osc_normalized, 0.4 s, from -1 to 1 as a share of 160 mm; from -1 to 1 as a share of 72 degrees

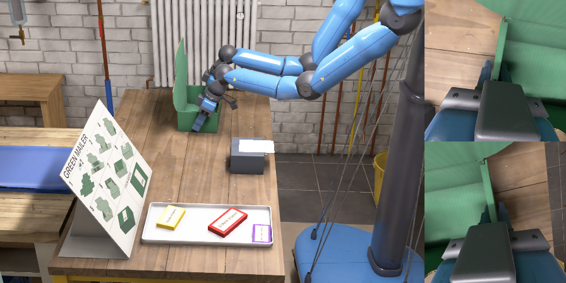R 638 -285 28, 42 -12 -90, -12 -99 8, 17. L 664 -53 28, 44 4 -90, -12 -99 -10, 21. Base. Camera 644 1732 1008, -2 -86 -51, -100 2 0

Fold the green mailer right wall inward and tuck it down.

[0.000, 0.000, 0.000, 0.000, 0.000, 0.000, 0.74, -0.003, 0.005, -0.085, 0.000, 0.000, 0.000, 0.56, 0.000, 0.000, 0.000]
